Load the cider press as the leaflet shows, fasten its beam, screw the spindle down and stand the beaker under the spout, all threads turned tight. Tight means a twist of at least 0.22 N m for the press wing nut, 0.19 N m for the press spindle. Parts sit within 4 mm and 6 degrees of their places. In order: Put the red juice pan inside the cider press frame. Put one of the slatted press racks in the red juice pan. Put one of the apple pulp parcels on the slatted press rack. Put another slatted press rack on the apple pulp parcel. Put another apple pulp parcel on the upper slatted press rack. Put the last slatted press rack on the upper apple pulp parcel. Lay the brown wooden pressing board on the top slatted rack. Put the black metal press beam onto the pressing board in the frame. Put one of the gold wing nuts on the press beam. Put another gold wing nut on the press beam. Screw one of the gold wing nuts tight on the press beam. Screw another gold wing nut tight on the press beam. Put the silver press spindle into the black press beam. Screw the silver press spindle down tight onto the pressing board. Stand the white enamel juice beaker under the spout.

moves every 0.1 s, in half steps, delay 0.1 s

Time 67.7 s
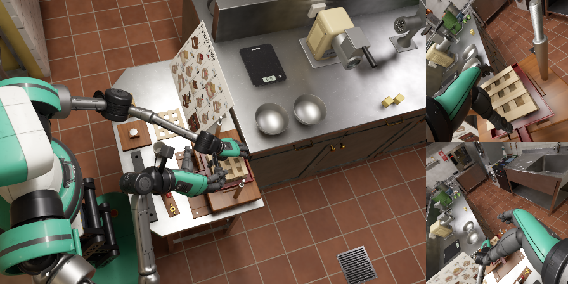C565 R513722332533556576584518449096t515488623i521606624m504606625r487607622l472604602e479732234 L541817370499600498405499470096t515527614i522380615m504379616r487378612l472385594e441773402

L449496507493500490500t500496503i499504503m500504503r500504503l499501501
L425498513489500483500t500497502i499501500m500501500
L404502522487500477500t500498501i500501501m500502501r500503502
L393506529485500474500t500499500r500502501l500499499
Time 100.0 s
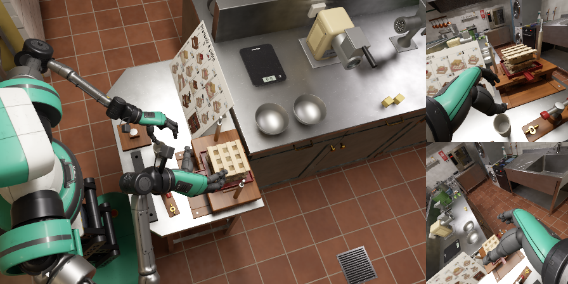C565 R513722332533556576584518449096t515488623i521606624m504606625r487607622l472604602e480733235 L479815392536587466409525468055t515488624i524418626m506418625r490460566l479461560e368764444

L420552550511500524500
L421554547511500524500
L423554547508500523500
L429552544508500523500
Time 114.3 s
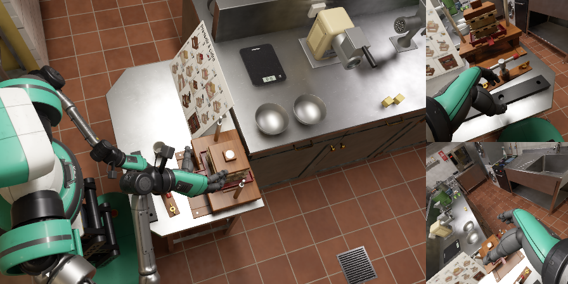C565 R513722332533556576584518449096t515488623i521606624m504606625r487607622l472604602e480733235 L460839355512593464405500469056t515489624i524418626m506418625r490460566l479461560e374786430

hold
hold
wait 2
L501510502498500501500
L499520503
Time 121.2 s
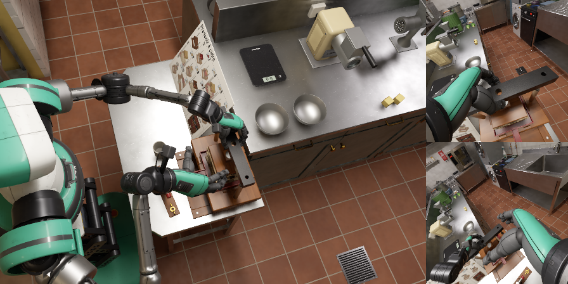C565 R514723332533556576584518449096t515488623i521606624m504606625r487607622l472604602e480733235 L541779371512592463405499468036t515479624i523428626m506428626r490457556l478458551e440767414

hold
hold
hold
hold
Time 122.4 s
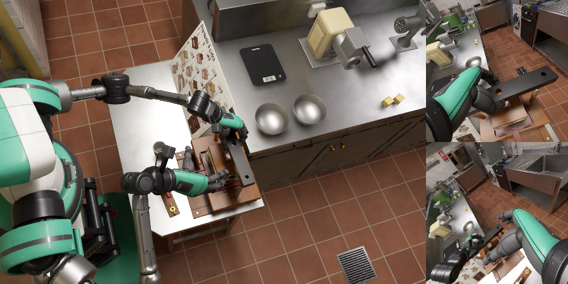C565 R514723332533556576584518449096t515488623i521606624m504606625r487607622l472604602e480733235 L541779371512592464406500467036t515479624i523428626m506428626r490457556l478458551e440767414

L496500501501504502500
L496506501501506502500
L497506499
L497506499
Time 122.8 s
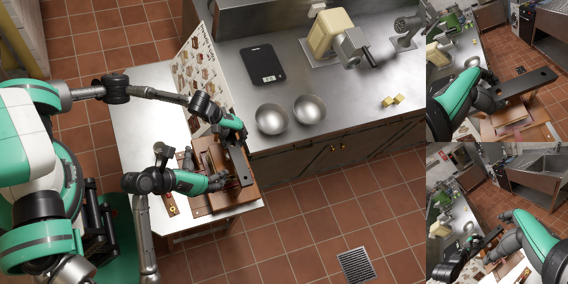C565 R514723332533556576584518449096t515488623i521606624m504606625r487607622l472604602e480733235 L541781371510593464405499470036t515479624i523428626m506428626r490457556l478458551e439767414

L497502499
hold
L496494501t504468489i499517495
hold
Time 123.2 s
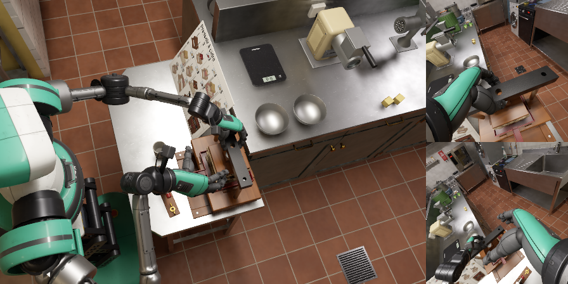C565 R514723332533556576584518449096t515488623i521606624m504606625r487607622l472604602e480733235 L541783371510593464405499470036t515479624i523428626m506428626r490457556l478458551e439768414

hold
L497498499
L497504499
L497512499
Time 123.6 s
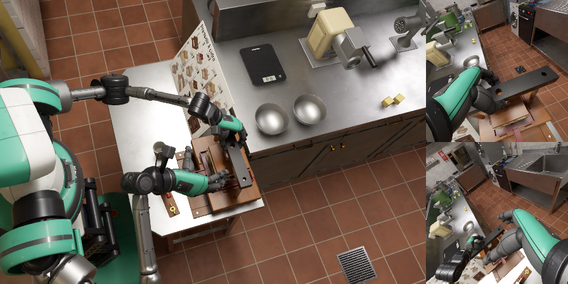C565 R514723332533556576584518449096t515488623i521606624m504606625r487607622l472604602e480733235 L541783371510593464405499470036t515479624i524428626m506428626r490457556l478458551e439769414

L497516499
L496520501
L496518501
L496516501
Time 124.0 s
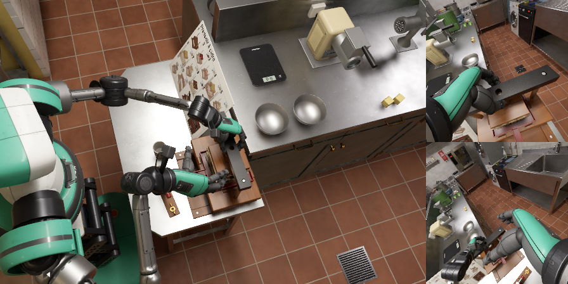C565 R514723332533556576584518449096t515488623i521606624m504606625r487607622l472604602e480733235 L541789371510593464405499470036t515479624i524428626m506428626r490457556l478458551e438771414

L497512499
L497508499
L497508499t503476494i499512497m499512496
Lt501492499i500504499m500504499
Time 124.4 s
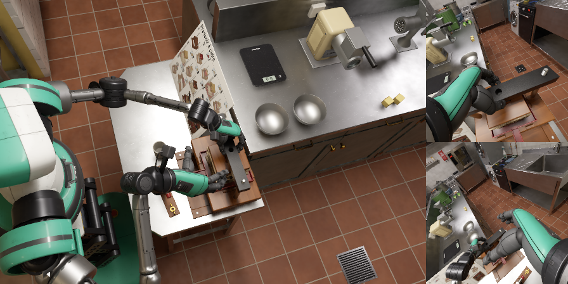C565 R514723332533556576584518449096t515488623i521606624m504606625r487607622l472604602e480733235 L541792371510593464405499470036t515479624i524428626m506428626r490457556l478458551e436772414

Lt500501500i500499500m500499500
Li500499500m500499500
Lt500501500i500498500m500498500
Lt500502500i500498500m500498500
Lt500506500i500495500m500495500r500501501l500501501
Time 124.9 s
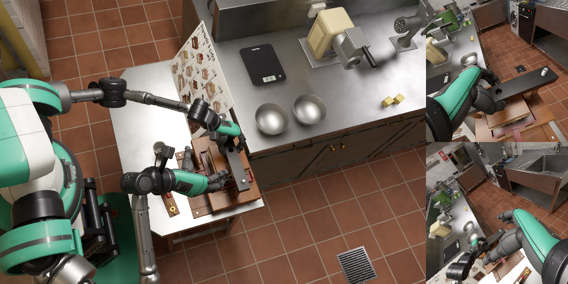C565 R514722332533556576584518449096t515488623i521606624m504606625r487607622l472604602e480733235 L540792371511593464405499470041t515481625i524426626m506426626r490457556l478458551e436773414

Lt500507500i499493500m500493500r500501502
Lt500504500i499495500m500495500r500502506l500501504
Lr500501504
Lr500501507l501501506
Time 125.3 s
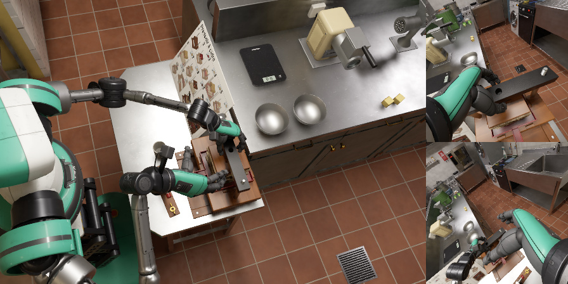C565 R513722332533556576584518449096t515488623i521606624m504606625r487607622l472604602e480733235 L540792371511593464405499470053t515487625i524420626m506419626r490458558l478459552e436773414

Lm500501500
Lr500501504l501501504
Lr500500502
hold
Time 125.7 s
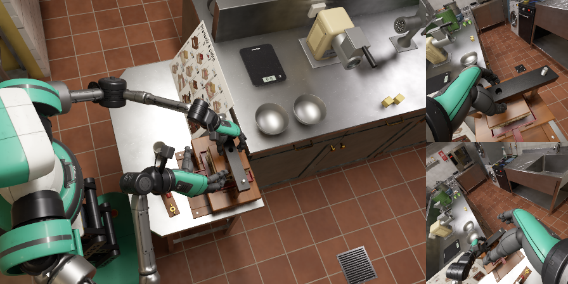C565 R513722332533556576584518449096t515488623i521606624m504606625r487607622l472604602e480733235 L540793371511593464405499470053t515487625i523419626m506420626r490460565l479461559e436773414

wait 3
L502500499
L503500501
hold
L500500500
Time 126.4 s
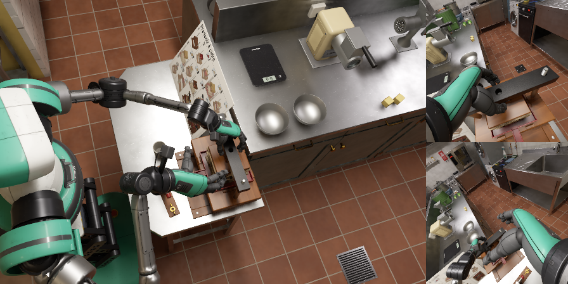C565 R513722332533556576584518449096t515488623i521606624m504606625r487607622l472604602e480733235 L541793371511593464405499470053t515487625i523419626m506420626r490459566l479461559e436773414

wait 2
Rm500499500
Ri498500500m500485500r500492501l500499501
Ri496500500m500453485r500462496l502480507
Ri495500500m501444465r502437471l505448498
Rm502457453r502445450l507437471
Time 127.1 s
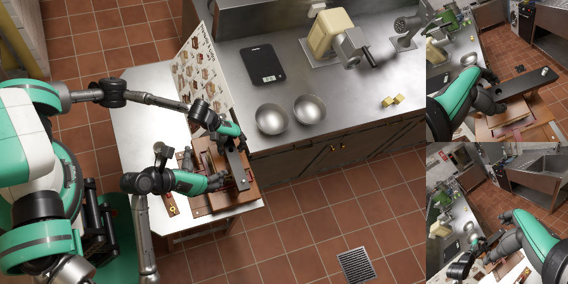C565 R513722332533556576584518449093t515488623i519606624m504587624r487594623l472600605e480733235 L541793371511593464405499470053t515487625i523419626m506420626r490459566l479461559e436773414

Ri498500500m502481463r502472451l505457452
Rr501495472l502486460
Rl500500482
Rr500501497
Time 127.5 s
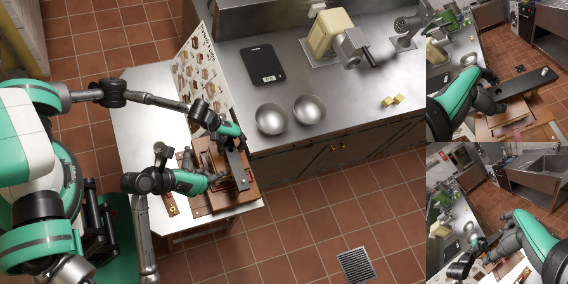C565 R513722332533556576584518449071t515488623i516605624m506544576r490540570l478538565e480733235 L541793371511593464405499470053t515487625i523419626m506420626r490459566l479461559e436773414

Rr500500498l501500498 L500492500
L500480500
L500470500
L500468500
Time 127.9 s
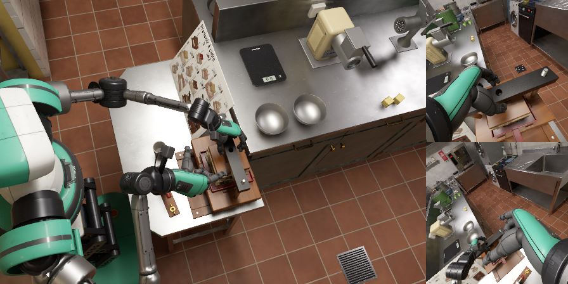C565 R513722332533556576584518449071t515488623i516605624m506543575r490540567l479539560e480733235 L541792371511593464405499470053t515487625i523419626m506420626r490459566l479461559e437772414

L500466500
L499464498
L498470501e506482506
L500482500
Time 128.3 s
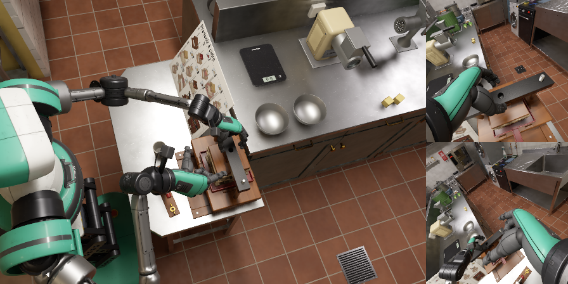C565 R513722332533556576584518449071t515488623i516605624m506543575r490540566l479539560e480733235 L541785371511593464405499470053t515487625i523419626m506420626r490459566l479461559e438770414

hold
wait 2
Lm500500499
Lt500502500i499497500m500505498
Lt500510501i497488501m499521487
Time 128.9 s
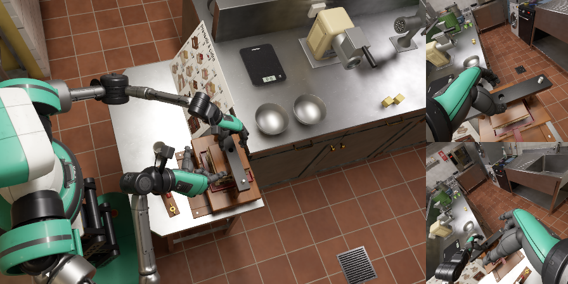C565 R513722332533556576584518449071t515488623i516605624m506543575r490540566l479539560e480733235 L541783371510593464405499470053t515487625i523419626m506420626r490459566l479461559e439768414

Lt501519500i495483500m499534468
Lt501520499i495479498m500529458
Lt500516497i494486497m501516467
Lt500508498m501504483
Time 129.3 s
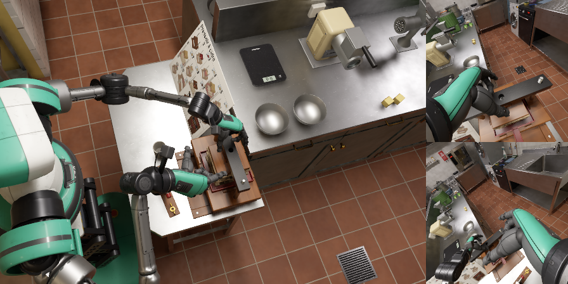C565 R513722332533556576584518449071t515488623i516605624m506543575r490540566l479539560e480733235 L541782371511593464405499470062t515504625i519402626m505453595r490459566l479461559e439768414

Lm501502493
Lm500500495
R500502500 L496500501
R502518499497496499500 L482500498501500494500
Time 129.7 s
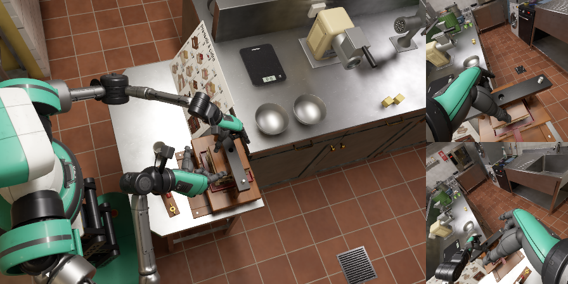C565 R513722332533556576584518449071t515488623i516605624m506543575r490540566l479539560e480733235 L541783371511593464405499470071t515512623i515394624m506457577r490459566l479461559e439768414

R502538499493490497500t500503501i500498501 L462504493502498492500t500493502i500502501m500500499
R503564498490484495500t500508501i500492501 L435510492502498484500t500487502i500508502
R502582496488480493500t500511501i500489501 L414516492501496480500t500485501i500511502
R501600494487476494500t500511501i500488501 L399526494502494475500t500489500i500512501
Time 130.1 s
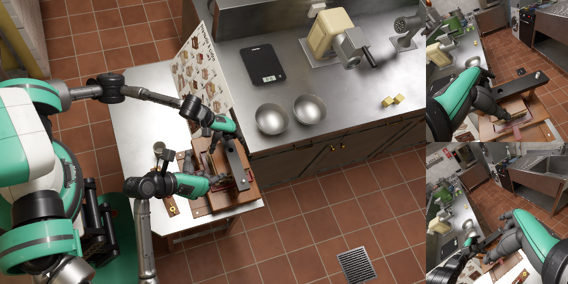C565 R514730332530558576588515454067t515491624i516602625m506543575r490540566l479539560e477736231 L534783370516592465405505469064t515506625i515397625m506457575r490459566l479461559e433772418

R498608494486474493500t500512500i500487500 L392534499502492475500t500492499i500511500
R496612493485474491500t499512500i499487500 L392544503503492479500t500490500i500510500e390534543
R491612494485472491500t500511500i500488500 L396552508506492487500t500486500i500510500
R487612494483470492500t500511500i500488500 L405562512509494496500t500487500i500510500
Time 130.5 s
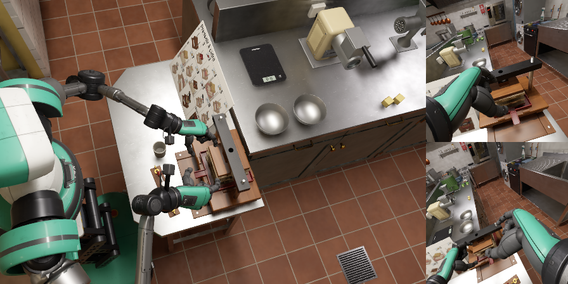C565 R514751331520564574595506469043t515506625i515585625m506543575r490540566l479539560e469742222 L514789370534588468409522464043t515493624i515412626m506457575r490459566l479461559e412782427

R482612495478470493500t500510500i500488500 L413570513513492506500t500490500i500510500
R477610494477470491500t500509500i500488500 L423578514517492515500t500492500i500512500
R474608493477470494500t500509500i500488500 L429584513517492522500t500492500i500513500
R471608492475470495500t500510500i500495500 L436588511517494527500t500491500i500512500
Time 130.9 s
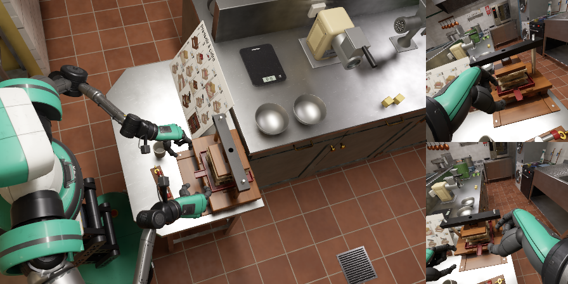C565 R509774330509573567599498490024t515518625i515571625m506543574r490540566l479539560e462745216 L495803372534591477411524461023t515479625i515425626m506457574r490459566l479461559e396784432

R469606496475472495500t500510500i500495500 L438590507520494530500t500496499i500506499e486508497
R469608496475472495500t501506498i501492498m500501499r500500499l500500499 L441592505520494530500t501486496i502515495m500500498r500500498l500500498
R469608496475472498500t500501500i500498500m500501500r501500500l500501500 L443590501520494530500t500497500i500502500m500499500r500501500l500500501
R470608498476474499500t500502499i500497499r500501500l500501500e509524513 L448584498517496527500t500494499i501507499m500500499r500500499l501500500
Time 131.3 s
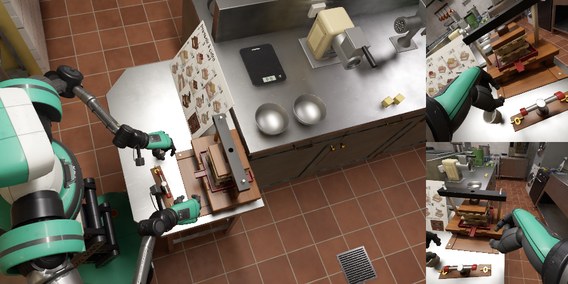C565 R503797328499584555599494511009t515529624i516563625m506543574r490540566l479539560e460750216 L482821375517598490409512460007t515470624i516438625m506457574r490459566l479461559e391786431

R472608497477476498500t501512497i501491497m500500498r500500498l500500499e512526518 L455574496515498523500t501489496i502511496m500500497r500500498l500499498
R476606499477476498500t500501500i500502500m500499500r499500500l500499500 L466558496511498517500t500501500i500499500m500500501r500500501l500500501
R477604498478478500500t500501500i500499500 L476542496507498510500t499506502i498492502l500500501
R481592500481480500500t499495502i499507502m500500501r500500501 L487524499503498505500m500500502
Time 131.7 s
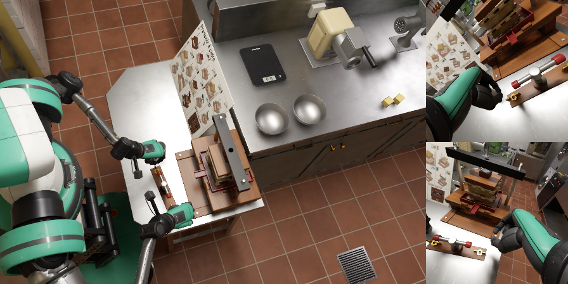C565 R497819327492592539595496530000t516536622i516556623m506544573r490540565l478539559e462755219 L472836374501600501409501458000t516461621i517448622m506457572r490460564l479460558e390790427

R484580501486484500500 L494510499502500503500
R489558502489488498500 L498502501
R494540499492492498500 L500500500i500499500
R497520499
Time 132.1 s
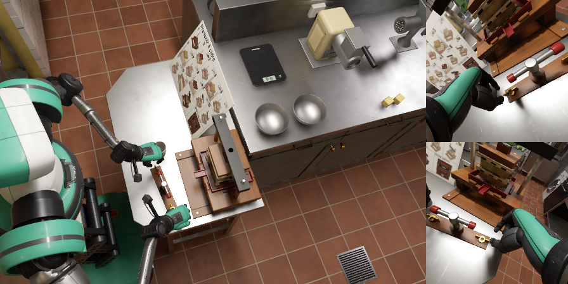C565 R494836327488595528591500541007t515531624i516562625m506544574r490540566l478539559e464761223 L470840374498600503409499458007t515469624i515438625m506457574r490460566l479461560e390791426

R498508501
R500500500
hold
hold
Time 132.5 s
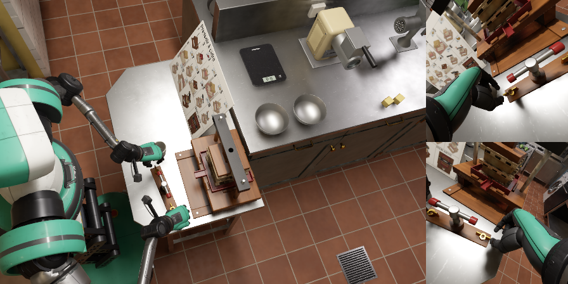C565 R493839327488596526590500543007t515530624i516562625m506544574r490540566l478539559e464763224 L470840374498600503409499458008t515470624i515437625m506457574r490460566l479461560e390791426

hold
R497508507e485526503 L500512500
R495518510e463554502 L502522499499502498500
R490526511e437582503 L502530499
R493528507500502500500e414596508 L502530499
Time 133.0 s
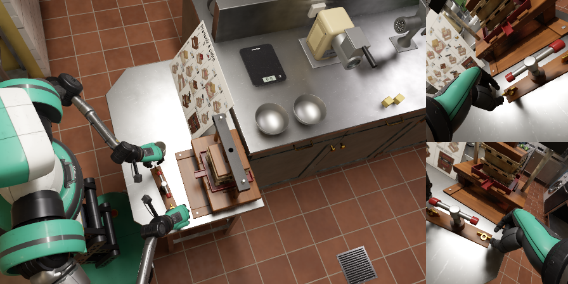C565 R493840328488596526590500543007t515531624i516562625m506544574r490540566l478539559e461767224 L470842374498600503409500458008t515470624i515437625m506457574r490460566l479461560e390791426

R495528503e410592516 L500526500
R499526498e418574517 L501516502
R501522497e440550518 L501510502
R501516497e458532513
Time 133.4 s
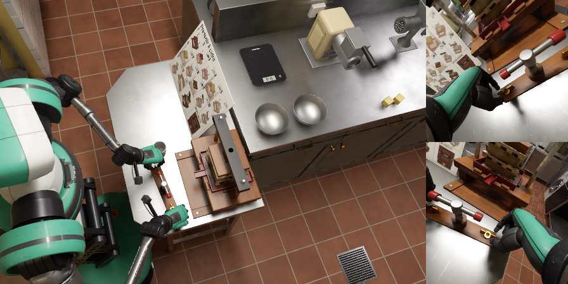C565 R492845329487596526591500542007t515531624i516562625m506544574r490540566l478539559e445784227 L471847374499600502409500459008t515470624i515437625m506457574r490460566l479461560e389791425

Re479516509
R500502500500502500500
hold
Rt500503500i500499500 Lt500497500i500501500
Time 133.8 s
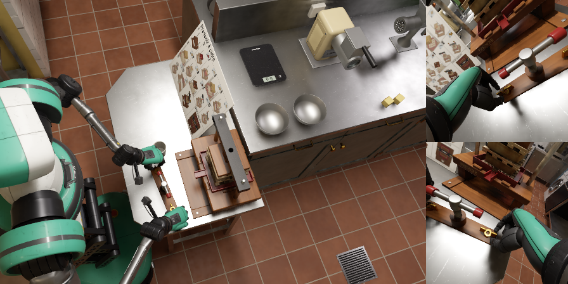C565 R492848328488596526591500542007t515531624i516562625m506544574r490540566l478539559e439789229 L471848374499600502409500459008t515470624i515437625m506457574r490460566l479461560e389792425

Rt500506500i500496500 Lt500494500i500504500
hold
Rt500505500i500496500 Lt500495500i500504500
Rt500505500i500496500 Lt500495500i500504500
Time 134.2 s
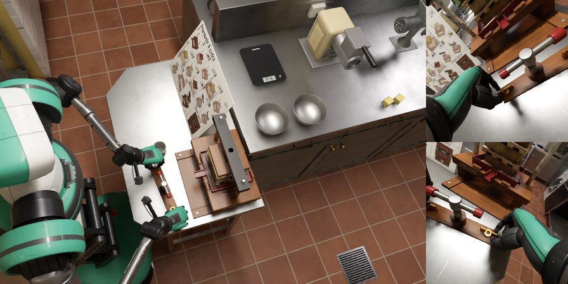C565 R492848328488596526591500541001t515535624i516559625m506544574r490540566l478539559e439789229 L471848374499600502409500459002t515465625i516440625m506457574r490460566l479461560e389792425

Rt500505500i500496500 Lt500495500i500504500
Rt500505500i500496500 Lt500495500i500505500
Rt500502499i500499499 Lt500498500i500503500
Rt501506498i501494498m500500499r500500499l501501499 Lt501494498i501505498r500500499
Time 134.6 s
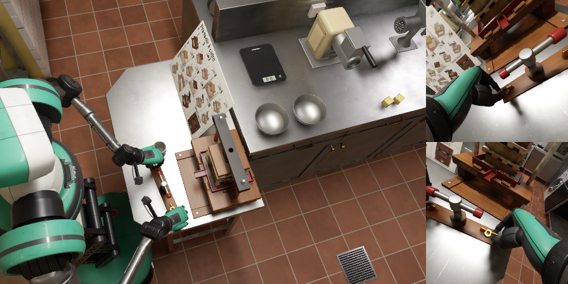C565 R492847328488596526591500541000t515539625i516556626m506544574r490540566l478539559e439789229 L471848374499600502409500459000t515461625i516443626m506457574r490460566l479461560e389792425

Rt501508497i502491497m500500497r500500497l501500497 Lt501490496i501509496m500500497r500500497l500500497
Rt501508497l501501497 Ll501500497
Rt501509497m500500497r500500497 Lt501490497i502509497m500500497r500500497
R500498500m500500497r500500497l501500497 L499498498m500500497r500500497l501499498
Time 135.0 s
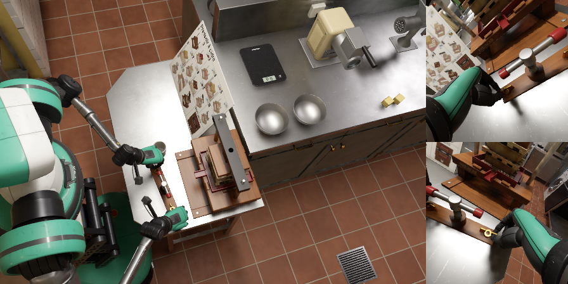C565 R492848328488596526591500541000t515540624i517555625m506544572r490540563l479539557e439789229 L471848374499600502409500459000t515460624i516444625m506457572r490460564l479461557e389792425

R500496500m500500497l500500498 L499496498m500500497r500500497l500500498
R500492500m500500497r500500497l500500498 L500492500
R500486500m500500497r500501497l500500498 L500486500i501510497m500500497r500500497l500500498
R500480500 L500480500
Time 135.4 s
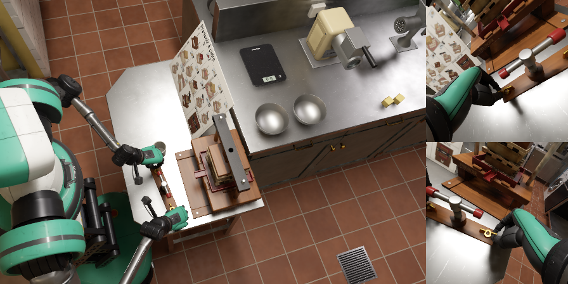C565 R492847328488596526591500541000t515540624i517555626m506544568r490540560l479539555e440789229 L471847374499600502409500459000t515459625i517444626m506457569r490460561l479461555e389792425

R500476500m500500497r500501498l500501498 L500476500
R500476500 L500478500m500500497r500499498l500499498
R500486500 L500484500
Rm500501498r499501499l500501499
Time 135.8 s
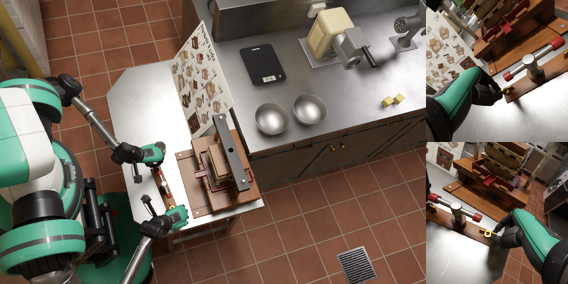C565 R492843328488596526591500541000t515540624i517555626m506544565r490541558l479540552e441788228 L471843374499600502409500459000t515460625i516444626m506456566r491460558l479460553e390791426

Lm500499498r499499499l500499499
hold
Rr500501499l500501499
R504494499 L502494503r500499499
R518484498 L508482512
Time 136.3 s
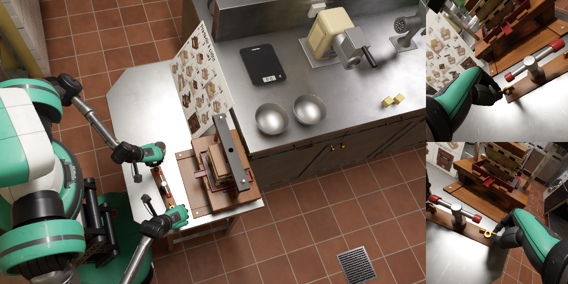C565 R492842328488596526591500541000t515540624i517555626m506545563r490542557l478541551e441787228 L471842374499600502409500459000t515460625i516444626m506455563r490459557l478458551e390791426

R536470496502502499500 L518466524e510482520
R554454496502504499500 L529448534
R566440495500506500500 L538432537
R572424496500506500500 L543418534
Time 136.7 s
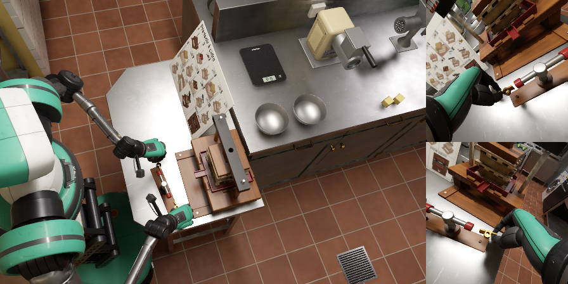C565 R498837328488596527592500540000t515540624i517555626m506545563r490542556l478542551e444786228 L474836378499600502409500459000t515460625i516444626m506455563r490458556l478458551e391788429

R569416496503506501500 L547410532499500498500
R563410497503506501500 L549406528
R558406501501506502500e541486519 L550406522e551476505
R553402504500506500500t502508498r500501500e542488525 L552406518
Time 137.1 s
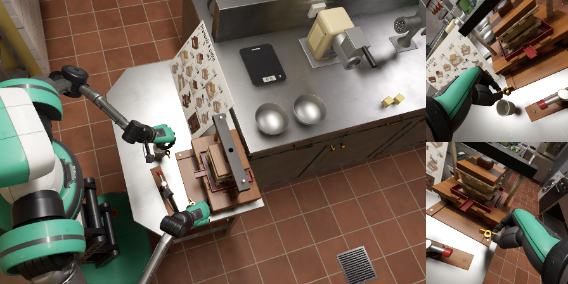C565 R512821327489595529593500536000t515540624i517555626m506545563r490542556l478542551e453782229 L483819385500600502409501459000t515460625i516444626m506455563r490458556l478458551e398784431

R550400508502506499500e545486528 L554406517
R550402511502506499500e547482532 L556408516
R549400513502506499500e551480538 L559408517
R551402517503506501500e553478544 L561410517
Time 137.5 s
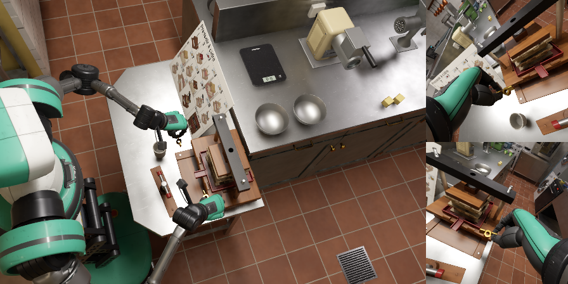C565 R523801329491595530595499532000t515540625i517555626m506545563r490543556l478542551e462779235 L494800389500600502409500459000t515460625i516444626m506455563r490458556l478458551e410780431

R558412519503508501500e553476552 L564416518
R568422520502508499500e553472556 L571418521499500498500
R572438522502508499500e549470557 L574428526
R572458520500506500500e540474555 L577442531
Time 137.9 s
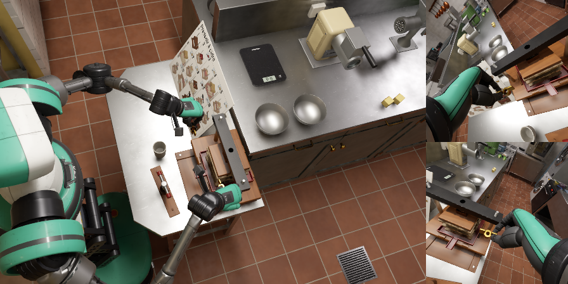C565 R535783332492595531596499528000t515540625i517555626m506545563r490543556l478542551e473774245 L508783392500600502409500459000t515460625i516444626m506455563r490458556l478458551e424772428

R567472518502506499500 L576458536501500497500
R555488512502506499500 L570482538
R539500508 L557502537t502491497r500499500
R521504503 L541514530
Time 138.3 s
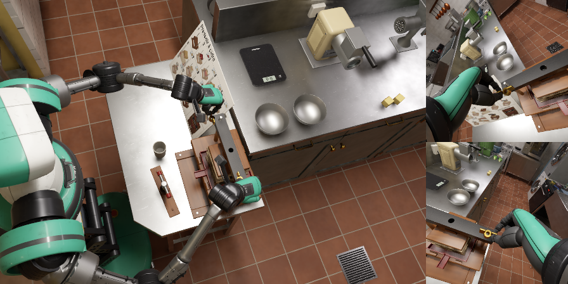C565 R548777336493594532597499524000t515540625i517555626m506545563r490543556l478542551e479769255 L523774399500600502409500459000t515460625i516444626m506455563r490458556l478458551e433765424

R508502502 L524516522501500497500
L510514512
L503506505
L501502502
